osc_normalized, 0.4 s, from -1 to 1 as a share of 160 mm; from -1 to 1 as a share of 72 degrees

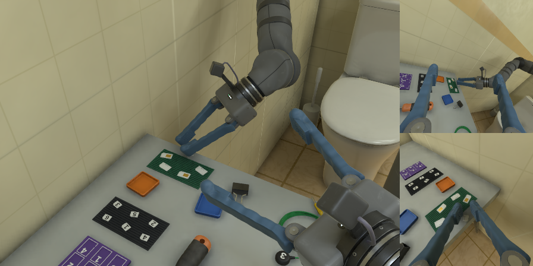R 566 127 27, 71 41 -57, 50 -86 0, 18. L 417 398 258, 66 -75 -7, -68 -64 36, 124. Camera 423 743 568, 14 -77 -63, -99 -17 -1

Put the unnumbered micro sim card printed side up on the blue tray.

[-0.002, 0.007, 0.001, 0.001, -0.002, 0.226, 0.72, 0.000, 0.000, 0.000, 0.000, 0.000, 0.000, -1.00]
